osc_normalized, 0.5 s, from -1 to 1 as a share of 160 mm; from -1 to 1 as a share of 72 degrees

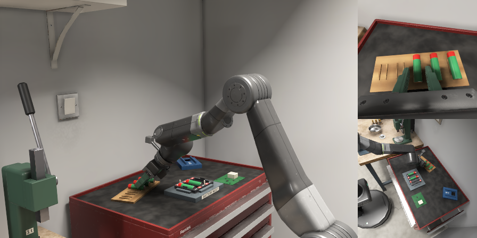R 749 -74 36, 67 21 -72, 30 -95 0, 33. Base. Camera -187 872 492, 61 -77 -17, -79 -62 -3

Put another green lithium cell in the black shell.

[0.005, 0.001, -0.026, 0.000, 0.000, 0.000, 1.00, 0.000, 0.000, 0.000]
